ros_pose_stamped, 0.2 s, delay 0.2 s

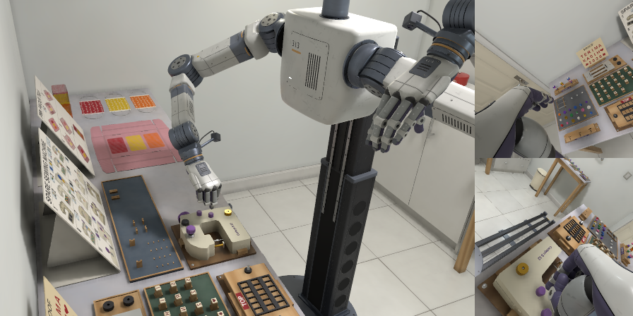R 398 -44 94, -2 5 -100, -11 99 6, 0, tips 22 45 81, 17 47 124, 6 43 74, -10 40 66, -22 39 60. L 320 474 535, 0 0 -100, -100 0 0, 96, tips 15 12 123, 21 -106 124, 4 -106 125, -13 -107 122, -28 -104 102. Base. Camera 939 921 859, -48 -74 -48, -85 53 4
right_pose: {position: {x: 0.3981, y: -0.0440, z: 0.0939}, orientation: {x: 0.054, y: -0.998, z: -0.028, w: 0.009}}
right_gripper: {position: 0.0000}
right_thumb: {thumb_x: 0.0216, thumb_y: 0.0447, thumb_z: 0.0806}
right_index: {index_x: 0.0174, index_y: 0.0470, index_z: 0.1241}
right_middle: {middle_x: 0.0060, middle_y: 0.0432, middle_z: 0.0741}
right_ring: {ring_x: -0.0102, ring_y: 0.0401, ring_z: 0.0664}
right_little: {little_x: -0.0223, little_y: 0.0387, little_z: 0.0599}
left_pose: {position: {x: 0.3200, y: 0.4736, z: 0.5345}, orientation: {x: 0.708, y: -0.707, z: 0.000, w: 0.000}}
left_gripper: {position: 0.0960}
left_thumb: {thumb_x: 0.0150, thumb_y: 0.0120, thumb_z: 0.1231}
left_index: {index_x: 0.0211, index_y: -0.1057, index_z: 0.1242}
left_middle: {middle_x: 0.0040, middle_y: -0.1062, middle_z: 0.1253}
left_ring: {ring_x: -0.0126, ring_y: -0.1069, ring_z: 0.1215}
left_little: {little_x: -0.0282, little_y: -0.1044, little_z: 0.1022}
base: {forward: 0.0000, left: 0.0000, turn_left: 0.000}

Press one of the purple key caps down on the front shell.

right_pose: {position: {x: 0.4006, y: -0.0457, z: 0.0813}, orientation: {x: 0.054, y: -0.984, z: -0.162, w: 0.053}}
right_thumb: {thumb_x: 0.0206, thumb_y: 0.0443, thumb_z: 0.0803}
right_index: {index_x: 0.0171, index_y: 0.0472, index_z: 0.1244}
right_middle: {middle_x: 0.0063, middle_y: 0.0430, middle_z: 0.0745}
right_ring: {ring_x: -0.0099, ring_y: 0.0400, ring_z: 0.0668}
right_little: {little_x: -0.0222, little_y: 0.0388, little_z: 0.0600}
left_pose: {position: {x: 0.3199, y: 0.4728, z: 0.5348}, orientation: {x: 0.708, y: -0.707, z: 0.000, w: 0.000}}
base: {forward: 0.0000, left: 0.0001, turn_left: 0.000}
